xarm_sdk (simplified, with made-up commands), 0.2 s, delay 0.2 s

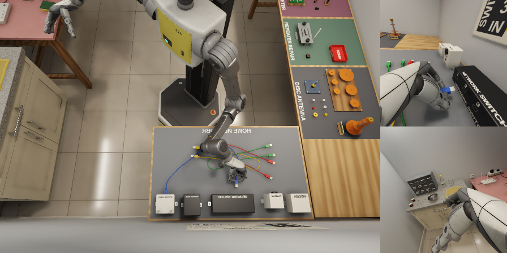R 492 -337 435, 65 42 -63, 48 -87 -8, 104, tips 9 -10 133, 25 112 135, 7 113 135, -11 113 131. L 337 660 43, 48 46 -75, 71 -70 2, 1, tips 18 -39 122, 19 -64 123, 7 -49 68, -11 -46 60. Base. Camera 614 568 1277, -25 -22 -94, -71 71 2
right.set_servo_cartesian([492.1, -337.5, 435.1, -172.5, -50.6, 23.2])
right.set_gripper_position(850)
right.move_thumb(8.8, -10.0, 133.1)
right.move_index(24.9, 112.2, 134.9)
right.move_middle(6.5, 112.7, 135.3)
right.move_ring(-11.4, 113.1, 131.3)
left.set_servo_cartesian([336.8, 660.0, 42.9, 178.2, -41.3, 46.6])
left.set_gripper_position(7)
left.move_thumb(17.8, -39.2, 121.9)
left.move_index(18.7, -63.9, 123.0)
left.move_middle(7.2, -48.5, 67.6)
left.move_ring(-10.8, -46.2, 60.1)
base.move(0.0, 0.0, 0.0)

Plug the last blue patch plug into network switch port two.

right.set_servo_cartesian([491.5, -337.7, 435.3, -172.5, -50.7, 23.3])
left.set_servo_cartesian([342.3, 666.6, 35.3, 179.0, -41.5, 47.1])
left.set_gripper_position(2)
left.move_thumb(18.7, -50.7, 117.9)
left.move_index(20.4, -52.9, 118.0)
left.move_middle(7.3, -48.3, 67.9)
left.move_ring(-10.7, -45.7, 60.3)
